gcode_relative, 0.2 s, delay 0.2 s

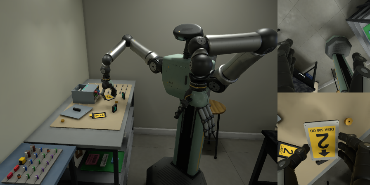R 344 -510 110, -10 -2 -100, -100 0 10, 61, tips 0 -40 145, 23 38 147, 0 38 147, -23 38 147. L 495 341 330, 0 0 -100, 0 -100 0, 126, tips 0 76 145, 23 -74 147, 0 -74 147, -23 -74 147. Base. Camera 1075 659 718, -62 -68 -39, -75 67 2

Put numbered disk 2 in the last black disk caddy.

T1 G91 G1 X33.8 Y30.9 Z-9.0 A2.3 B0.9 C20.0 S45.9
T2 G91 G1 X-0.1 Y0.6 Z-0.1
